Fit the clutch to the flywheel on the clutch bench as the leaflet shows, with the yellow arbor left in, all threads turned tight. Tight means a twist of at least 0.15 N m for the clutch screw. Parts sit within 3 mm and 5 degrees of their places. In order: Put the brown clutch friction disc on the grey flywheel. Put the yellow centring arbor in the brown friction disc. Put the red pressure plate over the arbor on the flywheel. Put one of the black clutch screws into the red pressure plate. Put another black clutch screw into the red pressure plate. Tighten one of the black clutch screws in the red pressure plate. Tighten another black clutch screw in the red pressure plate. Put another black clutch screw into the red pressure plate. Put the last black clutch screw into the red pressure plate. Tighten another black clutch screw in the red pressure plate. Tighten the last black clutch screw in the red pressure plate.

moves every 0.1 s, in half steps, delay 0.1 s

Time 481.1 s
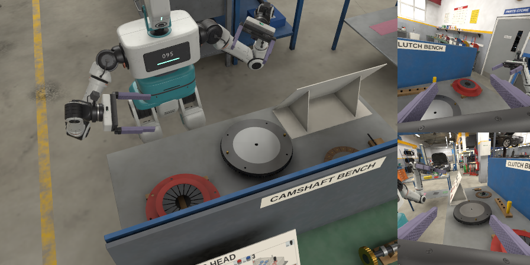C548 R442724472593529524518523404128e355765492 L534710534466514407410466528128e553774610

hold
R500496500 L500496500
R500484500e500484500 L500484500e500484500
R500466500e500466500 L500468500e498468499
R500454500e501456498 L500454500e502454501
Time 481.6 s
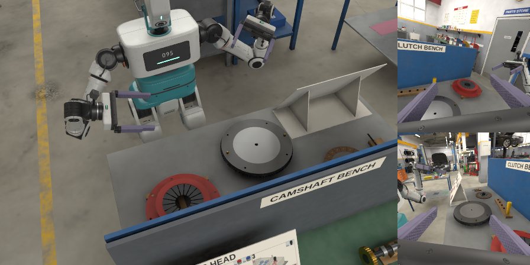C548 R442721472593529524518523404128e355764492 L534707534466514407410466528128e553772610

R500450500e501452496 L500450500e508450502
R500454500e499456498 L500452500e506452502
R500458500e500458500 L500458500e500458500
R500458500e500458500 L500458500e498460499
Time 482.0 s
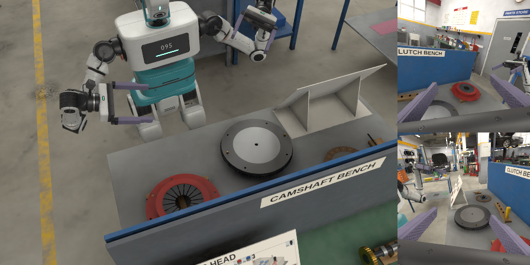C548 R442710472593529524518523404128e355753491 L534696534466514407410466528128e554761611

R500458500e500458500 L500458500e498460499
R500462500e499462502 L500462500e496462499
R500472500e500468508 L500472500e488472497
L500488500
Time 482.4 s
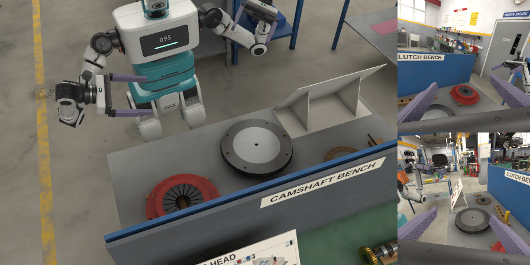C548 R442702472593529524518523404128e355744491 L534687534466514407410466528128e554752611

hold
hold
hold
hold
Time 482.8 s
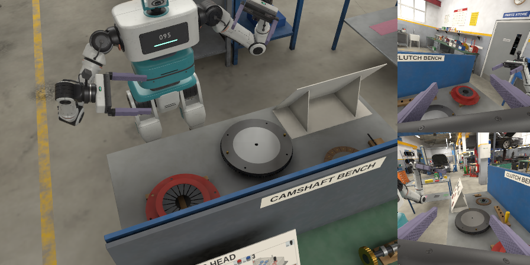C548 R442701472593529524518523404128e355742492 L534687534466514407410466528128e553751610

hold
L498498499
L497498497500502500500
L494496492
L491494487501504498500e510494488
L486494484501506498500e510492480
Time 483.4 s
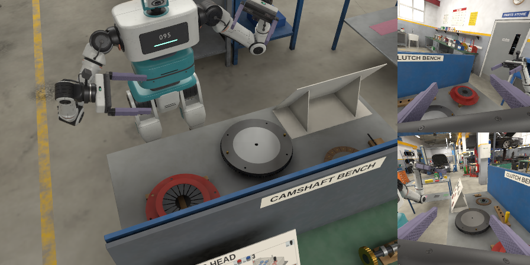C548 R442701472593529524518523404128e355742492 L533686533465514407410466529128e553750610

L483492479501508498500e514490481
L480492476501510498500e514488479
L476492474501510496500e517486476
L471490471501510496500e518482474
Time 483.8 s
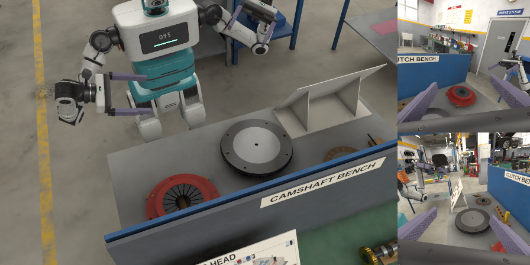C548 R442701472593529524518523404128e355742492 L530685529460515410412467534128e556748606

L468490468501512496500e520478472
L466492465502512494500e521476471
L464496465502512492500e521472471
L460496464504512493500e521468471
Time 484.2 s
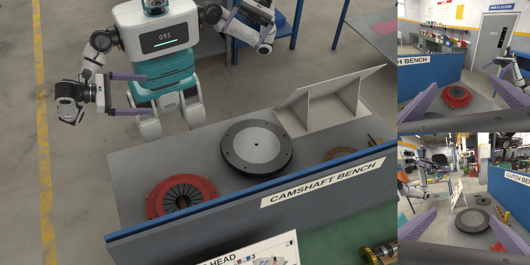C548 R442701472593529524518523404128e355742492 L522683522452518414414470541128e561743600

L458500463505510491500e521464471
L460504464505510489500e520462472
L462508464507508490500e520460474
L462510464507506490500e519456478
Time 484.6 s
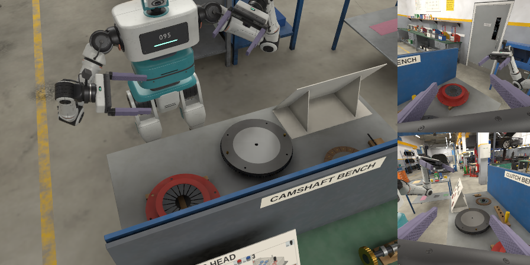C548 R442701472593529524518523404128e355742492 L513683513447526419416474547128e566735593

L465514463508506488500e517456478
L471520465508504486500e516454482
L476526466508502486500e515452492
L482528468510500486500e514454494
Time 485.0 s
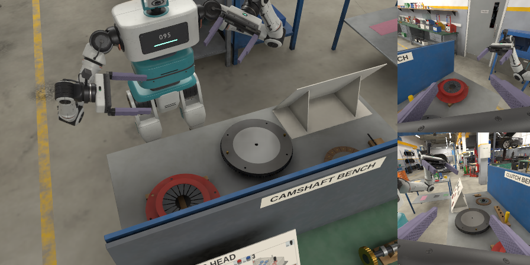C548 R442701472593529524518523404128e355742492 L506686505447536424416480550128e570724588

L488530468510498486500e512456493
L495534467508498486500e511456499
L500536471508496488500e509458505
L508536473510494488500e509456507
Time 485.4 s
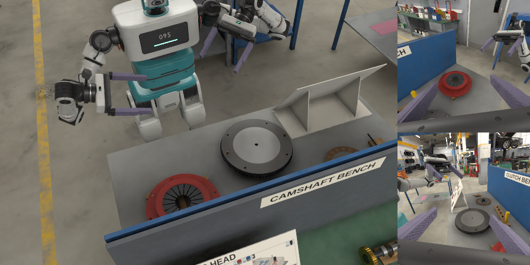C548 R442701472593529524518523404128e355742492 L503693498452547426413486548128e572714587

L515538477510492488500e506458508
L521536479508492488500e506466510
L524536482507492490500e503466511
L528534483507490490500e504468514
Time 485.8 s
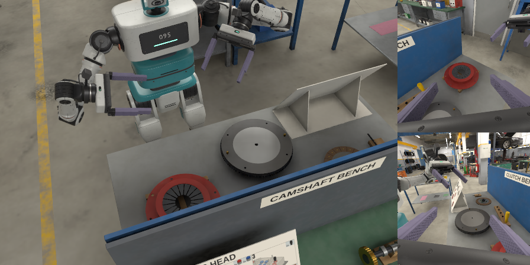C548 R442701472593529524518523404128e355742492 L505702492460556428410491542128e574705588

L529532485507490491500e502470513
L530528488505492491500e503476511
Re500502500 L529526492504492493500e501480513
L529524492504492493500e499482510
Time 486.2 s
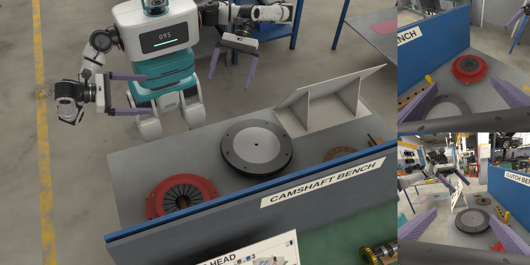C548 R442701472593529524518523404128e355742492 L512709489470562428407496536128e574699591

L527520493504492495500e500486508
L524518496503494497500e498488508
L521514498503494497500e498488506
L517510499503496497500e500492506
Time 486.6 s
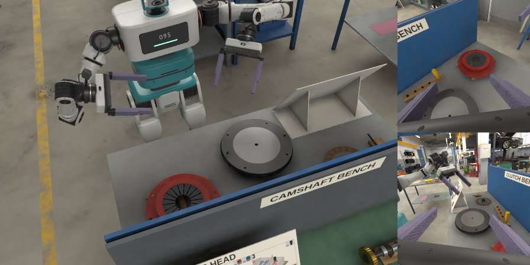C548 R442701472593529524518523404128e355742492 L518714487476566428405498530128e574696594

L513508499501496498500e499496504
L509506498501498498500e499496502
hold
hold
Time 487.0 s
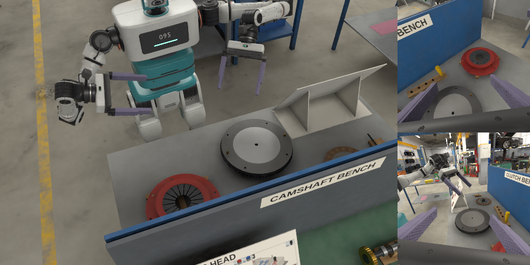C548 R442701472593529524518523404128e355742492 L521715487479567428404500528128e574694595

hold
R501500498
R506502493501502502500
R514508487505506505500
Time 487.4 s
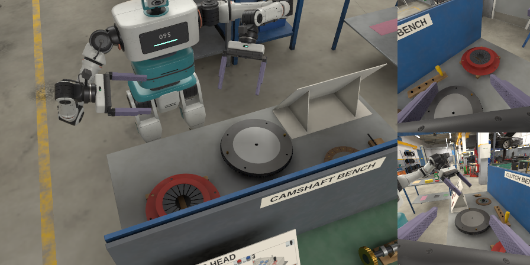C548 R443701471593529524517523404128e355742492 L521716487479567429404500528128e574694595

R521514477506510508500e491488493
R526520466507516510500e488482492
R531528457509520513500e490478491
R534536447508524517500e489474488
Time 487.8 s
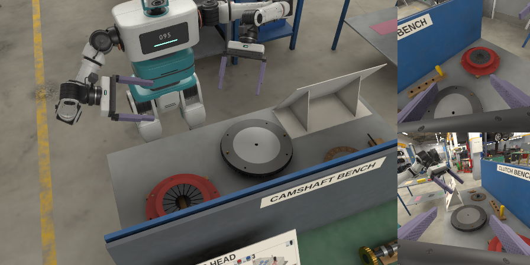C548 R448705465592535517507529405128e354739491 L521716487479567429404500528128e574694595

R534544439509528519500e487470488
R530552430507532519500e484468489
R523560419505536518500e481466493
R512568412503538519500e479464494
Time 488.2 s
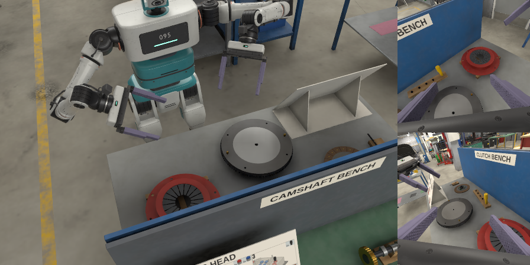C548 R455715451588547500482534408128e351733488 L521716487479567429404500528128e574694594

R500572406501540519500e476462495
R486574403497542518500e474460497
R472574403493542517500e475460499
R456572404491540516500e474462503
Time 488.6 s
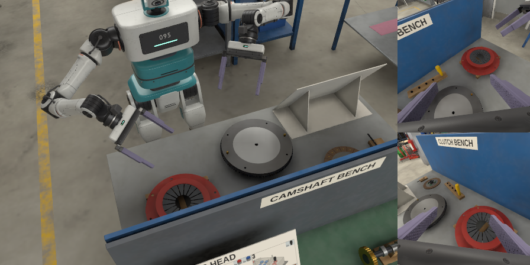C548 R454731430577559475451529418128e347725486 L521716487479567429404500528128e574695594

R445568408489536516500e474464505
R437562414488534513500e473464507
R431556422487530511500e474468509
R427548434487526511500e476476512
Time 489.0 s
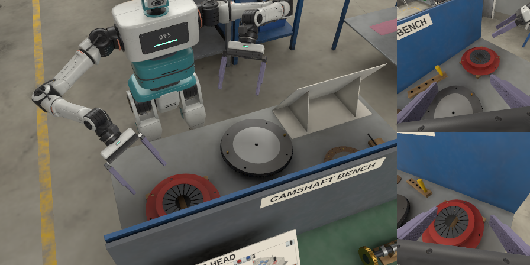C548 R441746411560563451428517433128e342717487 L521716487479567429404500528128e574694594

R427542444487522511500e478476510
R432538454487516509500e480480511
R438532462490514507500e482484512
R446526472492512506500e485484510
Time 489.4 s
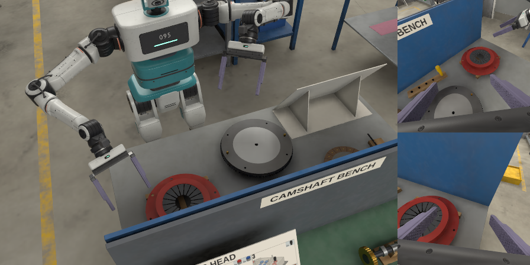C548 R426755399547562437418505443128e337712490 L521715487479567429404500528128e574694595

R458520480495508505500e487488509
R469514485495504503500e490492507
R479508492498502501500e495498505
R490504497499502502500e500498500
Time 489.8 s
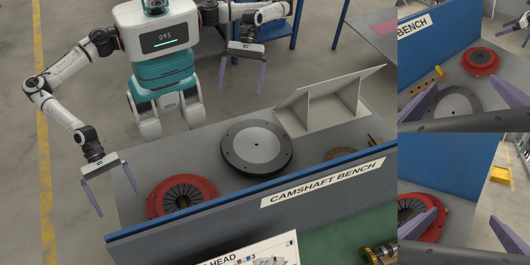C548 R417759395542560432415501447128e334709492 L521716487479567429404500528128e574695595

hold
hold
hold
hold
R500500500 B500500502
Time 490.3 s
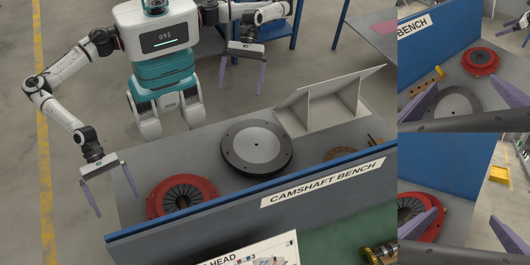C548 R416759395541560432415500448128e334709492 L521716487479567429404500528128e574694595

B501500509
B502500518
B503500528
R502500501 L501500502 B504500536
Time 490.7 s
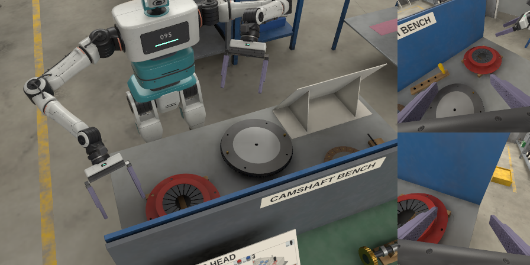C548 R424759394544560434417500445128e337709489 L525716490482567428403500524128e574694598

R504500501 L501500502 B506500544
B506500551
B507501558
L500500500500498500500 B507501564
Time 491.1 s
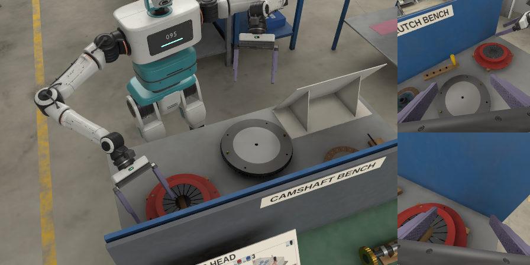C548 R453760392553561441426500433128e351709474 L538716501493567426400500510128e572694614

R502500501 L502500501 B508500569
B509500573
B509501576
B509501579
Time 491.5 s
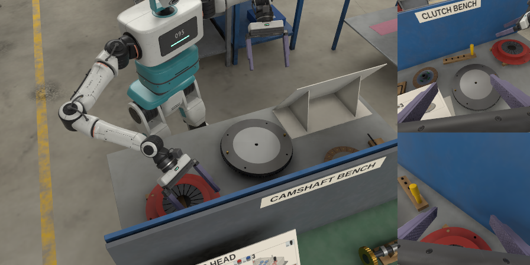C548 R496760397565561454442500419128e378709455 L556715522510567426401500487128e564694639

R502498501 L501500502 B509501580
L499500502 B509501580
B509501578
B509500576
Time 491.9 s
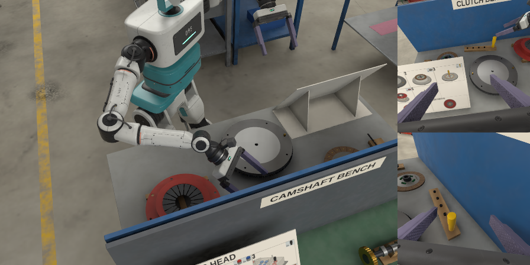C548 R542760413574561471463500407128e414709442 L569716550527567431407500463128e549694665

B509500574
B508500570
B507501564
B507501558
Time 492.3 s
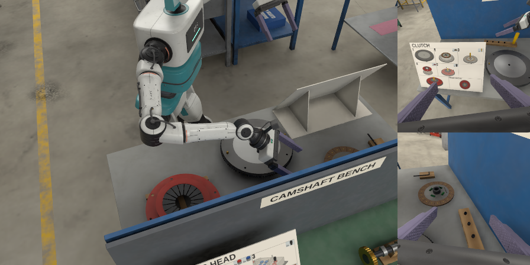C548 R579760438579561488485500401128e448709437 L575716577542567439417500444128e529694685

R498500499 B506500552
R498500499 L501500498 B505500545
R497500497 B504500537
L501500498 B503500529
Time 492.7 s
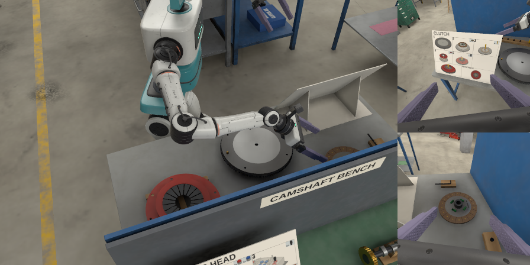C548 R601759459580561500500500400128e473709438 L576716596551567446427500432128e513694697

B502500520
R499500498 B502500511
L499500498500502500500
hold
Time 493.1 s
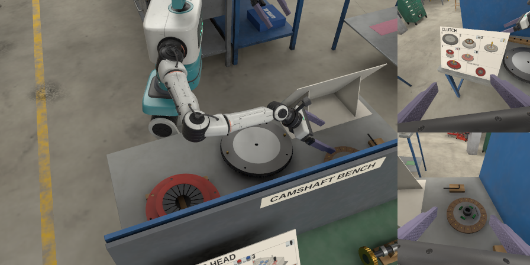C548 R608759467579561504506500400128e483709440 L575716603554567448431500428128e506694700

hold
hold
hold
R511510497500500500490
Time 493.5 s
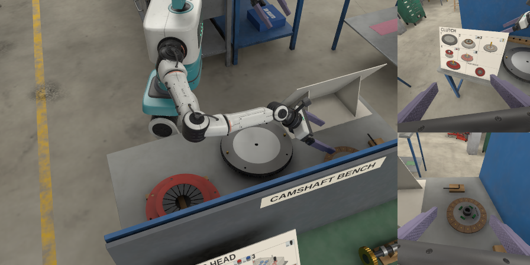C548 R607759467580560504505500400128e483709440 L575716602553567448430500429128e506694700

R525520493500500500469
R538534490500502500500
R550544485500502500460
R556552487500502500466
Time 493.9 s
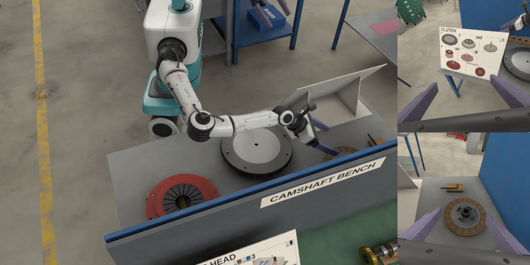C548 R614765465579561504505500400098e487711442 L575716602553567448430500429128e506694700

R556556487
R550556491
R541552495
R527542499
